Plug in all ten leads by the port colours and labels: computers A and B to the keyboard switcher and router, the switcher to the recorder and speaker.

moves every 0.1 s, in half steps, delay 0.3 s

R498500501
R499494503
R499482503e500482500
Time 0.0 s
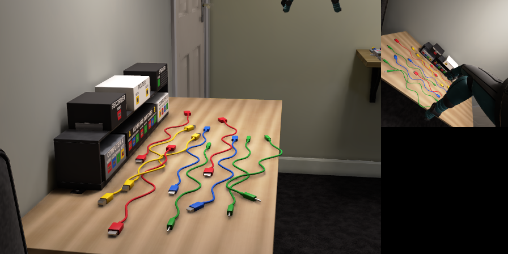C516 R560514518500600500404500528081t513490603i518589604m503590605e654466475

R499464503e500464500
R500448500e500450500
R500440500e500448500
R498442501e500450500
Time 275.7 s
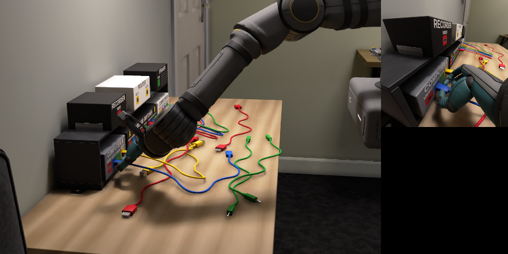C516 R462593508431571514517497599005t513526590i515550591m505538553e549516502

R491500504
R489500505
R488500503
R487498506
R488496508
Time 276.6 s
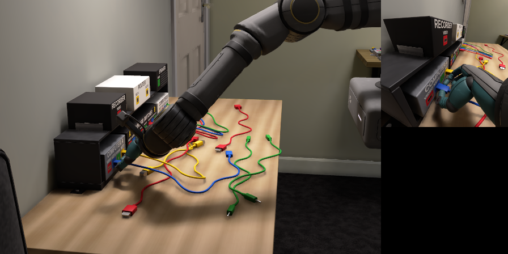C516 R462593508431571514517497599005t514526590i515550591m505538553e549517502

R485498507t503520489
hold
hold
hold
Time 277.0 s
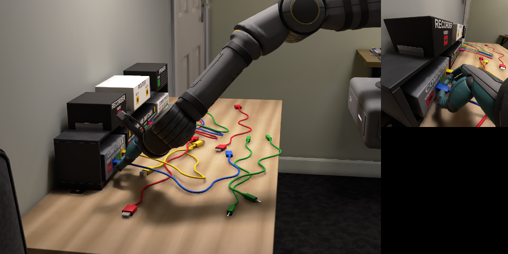C516 R462593508431571514517497599005t513526590i515550591m505538553e549517502

R487498506
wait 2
R491498504t502510496i502490495
R495498504t501500500i500499500
Rt500499500i500501500
Rt500498500i500502500
R495500504t500497501i500502500
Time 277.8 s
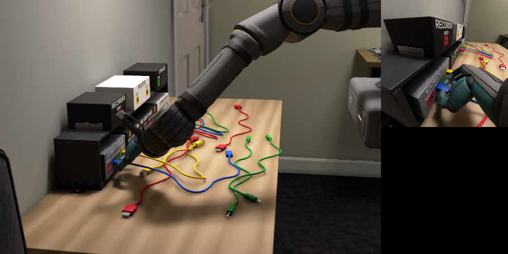C516 R461593508431571514517498598005t512526590i515550592m505538553e549517502

R499500503499500498500t500497500i500502500
hold
Ri499502500m500500501
Rt502501500m500499505
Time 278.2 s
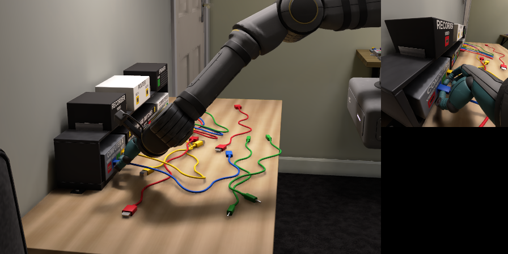C516 R461593509431571514517498599007t512525590i515552592m505538553e549517502

hold
R504494500t502501501i500501500m500500505
R509486500m500500505
R519472498m500500505
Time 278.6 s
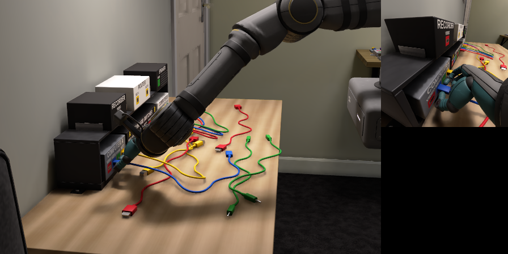C516 R461593509431571513517498599011t512523590i515554592m505537554e549517503

R529460496
R535452495
R535452495
R527462497
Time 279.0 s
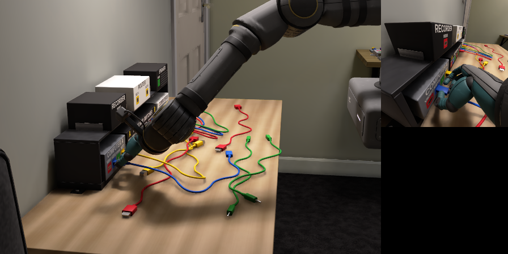C516 R462591508431571513517498599010t514524591i514555592m505537560e549513503

R517472499
R509486500
hold
hold
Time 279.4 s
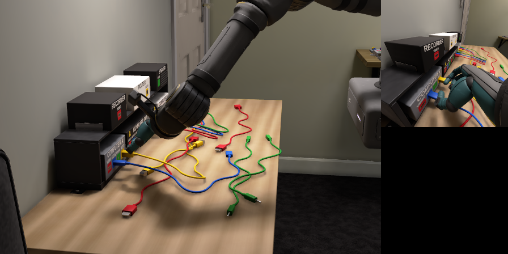C516 R468582507431571513517498599010t514524591i515555592m505537562e550501505

hold
B502504500
B506515500
B511531500
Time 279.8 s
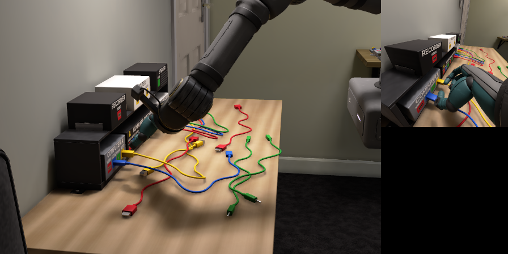C516 R469581507431571513517498599010t514524591i515555592m505537562e550499505

B515544500
B518550500
B518548500
B515540500
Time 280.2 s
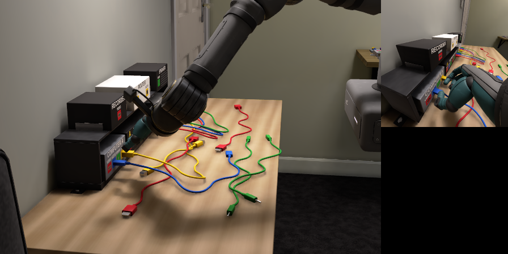C516 R466581502431571513517498599010t514524591i515555592m505537562e547499500

B509526500
hold
hold
hold
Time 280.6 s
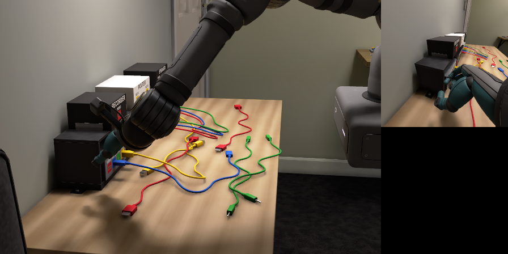C516 R455581482431572514517497599010t514524591i515555592m505537562e537499482

hold
hold
hold
hold
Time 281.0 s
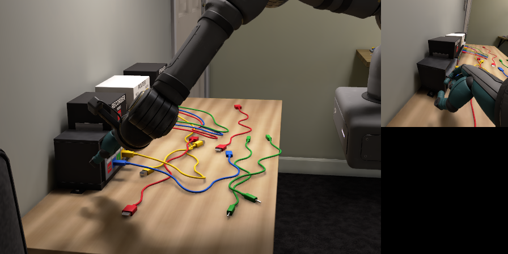C516 R455581482431571513517498599010t514524591i515555592m505537562e535499480

R504494500
R511486500
R521472497
R530462498
R533456496
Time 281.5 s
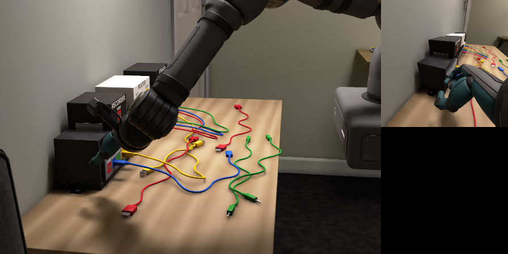C516 R455581481431571513517498599010t514524591i515555592m505537562e535499479

R533456496
R527464497
R519474498
hold
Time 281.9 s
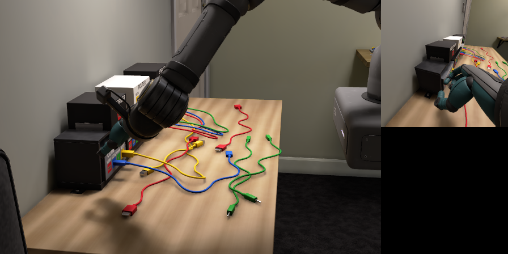C516 R459575481431571513517498599010t514524591i515555592m505537562e538492480

R503494501
hold
hold
Rt501500501i500501502
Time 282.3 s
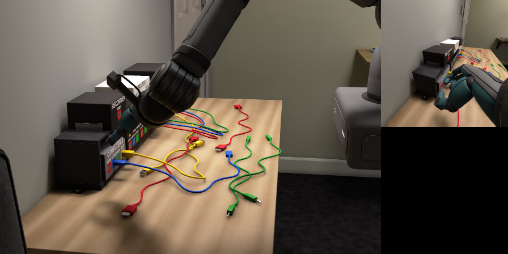C516 R463570480431571513517498599010t514524591i515555592m505537562e540486481

Rt501494507i499508508
Rt500483513i498520513
Rt500475512i498527510
Rt499474506i500524503
Rt499482501i501512500
Rt499490499i501506499
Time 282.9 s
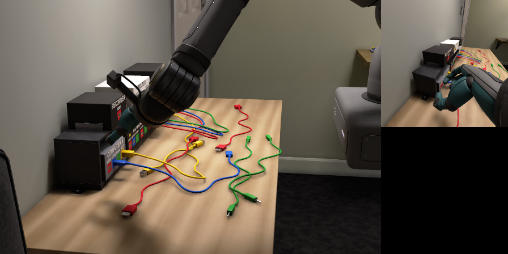C516 R463570480431571513517498599021t515518598i513564601m505537562e540486481

Rt499495499
hold
hold
R504494500
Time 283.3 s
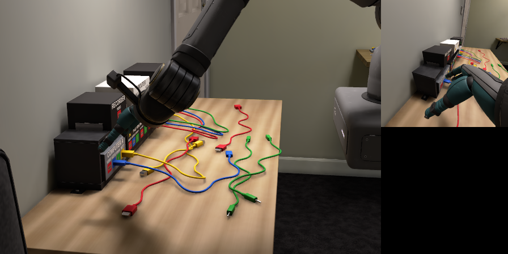C516 R463570480431571513517498599058t514492604i513588604m505537562e540486481

R509486500t500502501i500497501
R519470498502498499500t499508501i499492501
R528458498504496498500t499512501i499488501
R533454496511486500500t500512501i500489500
R532460499517476499500
R524478500524468500500t500506499i500493499
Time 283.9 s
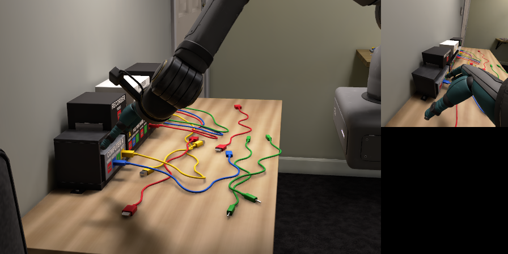C516 R464568480431571513517498599059t513490604i513587605m505537562e541484481

R516492502526464499500t500503498i500489500
R508504503527464501500t500507499i500488500
R506508504523462503500t500510500i500493500
R507512506520462504500t500511500i500495500
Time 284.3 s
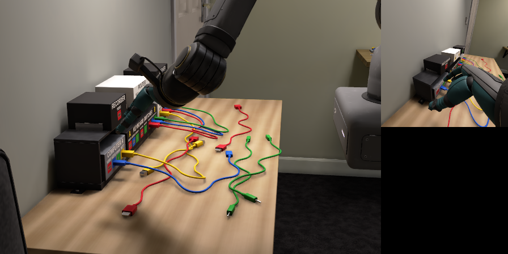C516 R470560479430571511504488599038t513504605i513573605m505537562e546476481

R507512506518460505500t500499500i500498500
R506512508513458505500t500507499i501489498m500500499
R504512509509456505500t500501500i500498500m500499500
R504512509506456504500t500505500m500500501
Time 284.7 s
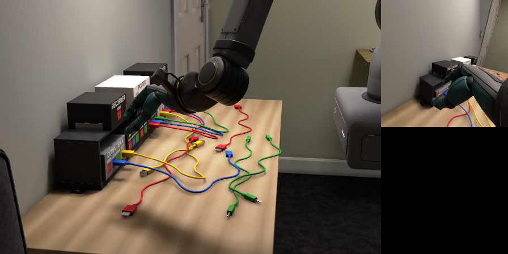C516 R471561479427569506484474595025t513512605i513562605m505537562e547474481

R506512508503456503500t500506499i500497499m500500501
R505512506500456500500t501516497i502486496m500500498
R504512509497456499500t500501500i500502500m500500499
R503512507494456496500m500500501
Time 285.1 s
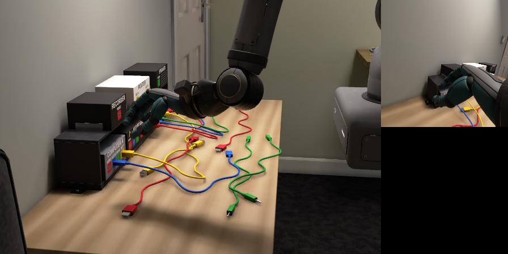C516 R472564480426566490458465584018t513517605i513558605m505536562e548473483

R503512507491456495500m500500501
R501512508490458492500i499504501
R501510508488458488500
R499510507488460483500
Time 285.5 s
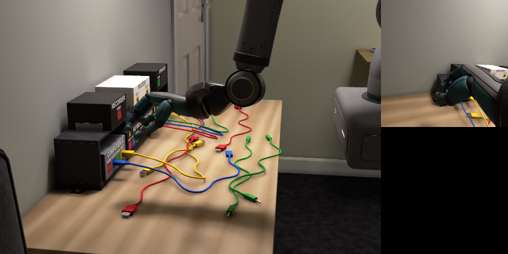C516 R473566480432566469436466569011t513523604i514555605m505536562e548472488

R501510506489460481500
R500512504488462479500
R501516506489462476500
R498530505488464474500
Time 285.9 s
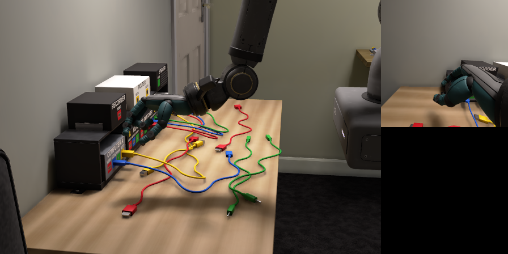C516 R474568481447567449418476552016t513519604i513560606m505536562e549472497

R498544505491468475500
R500552504494476483500
R501550502498486490500
R500538500
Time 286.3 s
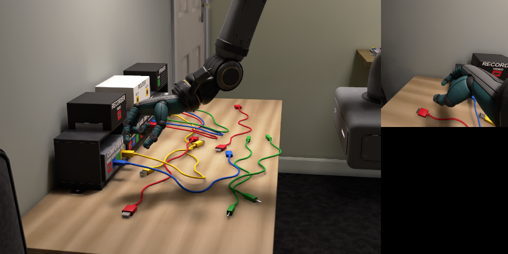C516 R475572481471569434406491533016t513519604i513559606m505536562e549474505

R500524500
R500512500
hold
hold
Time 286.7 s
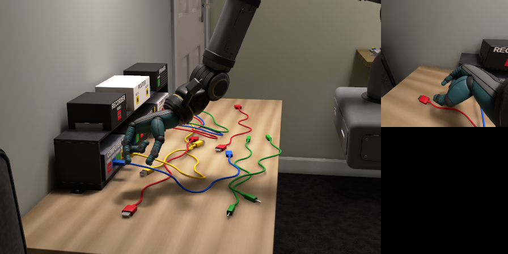C516 R475581481484569430403500522016t513519604i513559606m505536562e546481510

hold
R499504494
R497512484500502500500
R492526468500504500500
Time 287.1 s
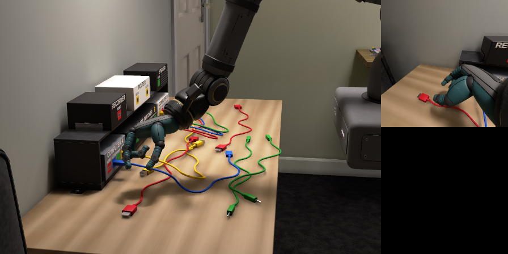C516 R475582481484569430403500522016t513519604i513559606m505536562e545483510

R491538456500506500500
R490548450500508500500
R491550451500508500500
R493548466
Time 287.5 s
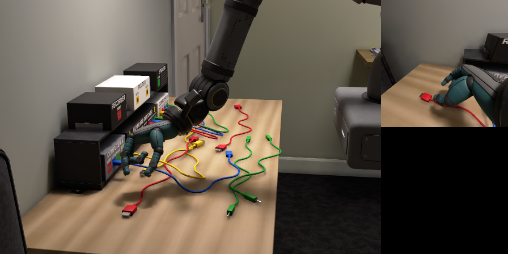C516 R474584479483569430403500523016t513519604i513560606m505536562e544484509

R495540480
R498530495
R499518498501502502500
hold
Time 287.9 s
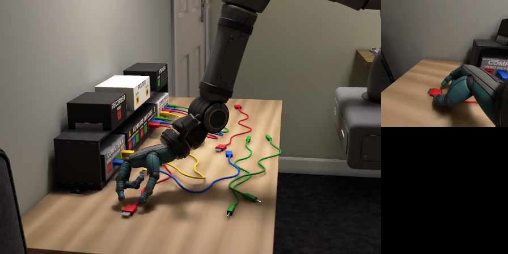C516 R473594470480569431404500527016t513519604i513559606m505536562e539492504

R501504502
Rt499500500
hold
Rt498500500
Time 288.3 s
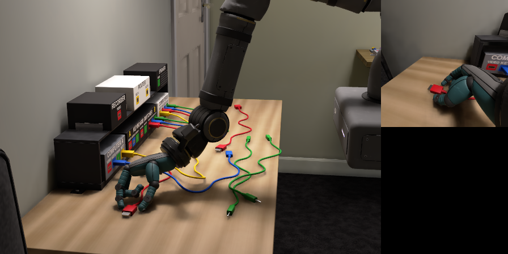C516 R472597469479569431404499528016t514519604i513559605m505536562e537495503

Rt498503500i499497500
Rt499505500i500495500
R500502500i500494500
Rt499505500i500493500
Rt499504500i500493500
Rt499504500i500493499
R503502501t499503499
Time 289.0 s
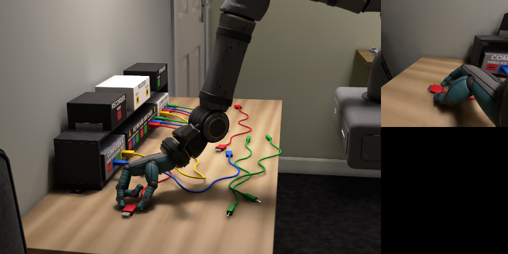C516 R472597469479569431404499528012t514522605i513557606m505536562e537495503

Rt500509497i502488496m500500498
Rt501516494i503482493m500500497
Rt501518494i503481493
Rm500500497
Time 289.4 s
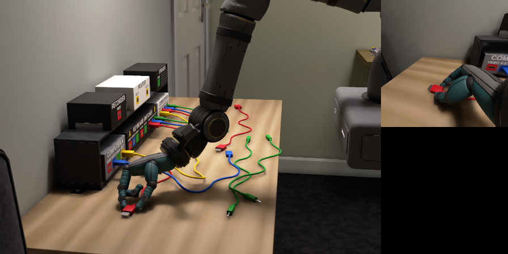C516 R472597469479569431404499528008t514524605i513553606m505536562e537495503

Rm500500497
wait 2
R501494502m500500497
R500486500
R500466496t501515495i502485494
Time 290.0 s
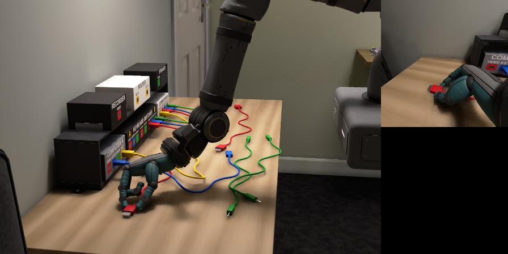C516 R472597469479569431404499528007t514525604i514551606m505537557e537495503

R502452486t500510497i501490496m500500498
R504448456t501508498i501492497m500501498
R507456422
R506472392
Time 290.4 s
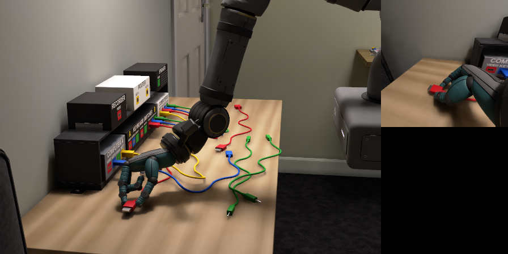C516 R472594469479569431404500528007t513525604i513551606m505537555e538493503

R506486379
R508496371e497500411
R509500371
R511500374500504500500
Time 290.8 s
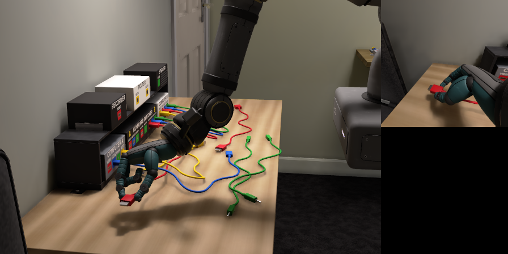C516 R473587454479569431404499528008t513524604i513552605m506538553e540486497

R513496389500510500500
R517494440500524500500
R517490499501536502500
R517490547501544502500
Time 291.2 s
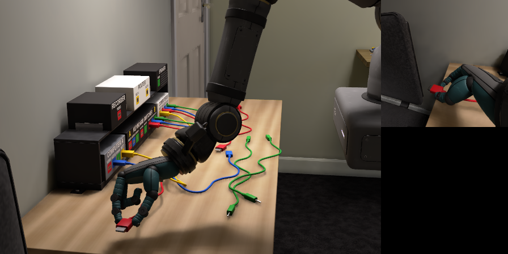C516 R475587431479569431404500529008t513524604i513552605m506538553e540487481

R516490570501546502500t501511497i501489497
R515490577501546502500t501513496i502488496
R514490579501546502500t501514496i502486496
R514490579501546502500t502516495i503484495
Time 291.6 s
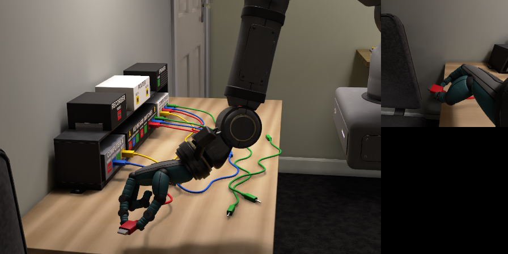C516 R477585429466569437411499546008t513524604i513552605m506538553e543485470

R514490579503546501500t502517495i503483494
R513490577503546501500t502518494i503482493
R513490577503546501500
R511494578500546500500
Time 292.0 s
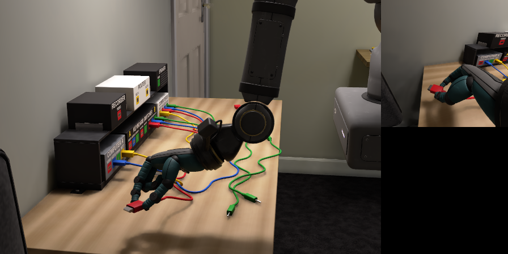C516 R480584445447569451431498572007t514525604i514552606m506538553e545481469

R509496579500546500500
R506500581503546501500t501515495i501485494
R504504582503546501500t501510497i501490496
R502506582503546501500t501508498i501492498
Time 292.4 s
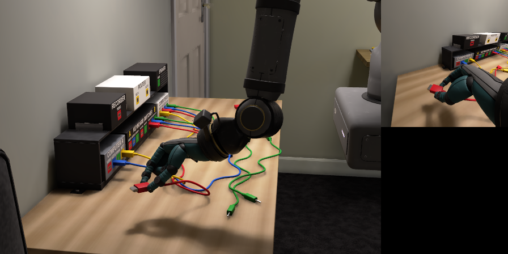C516 R481582457436569467451497587007t514525604i514551606m506538553e547479470

R500506583502544499500
R500506583502544499500
R498506582502546499500i501491497
R493508582503546501500
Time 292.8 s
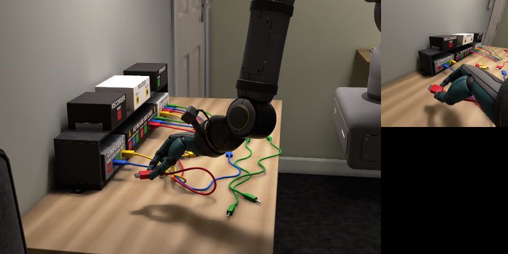C516 R482583475429569490481496598008t514525604i513552606m506538553e545480471

R484512580502542499500
R464518567500532500500
R447522548500520500500
R444524527
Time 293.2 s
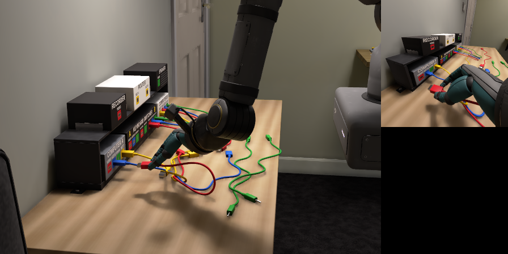C516 R481584490429569511510494599008t514524604i513552606m506538553e543483474

R450520516t500510497i501491497
R465514509t500512497i502489497
R476508506t500509498i501491498
hold
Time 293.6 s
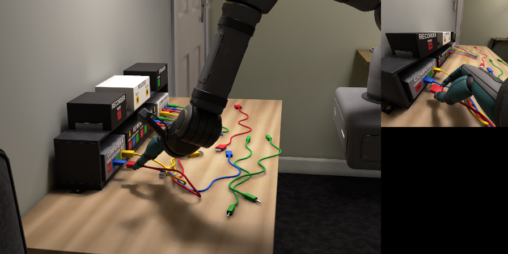C516 R473588499431569520522494597008t514524604i513552606m506538553e538491478

hold
R500498500
hold
hold
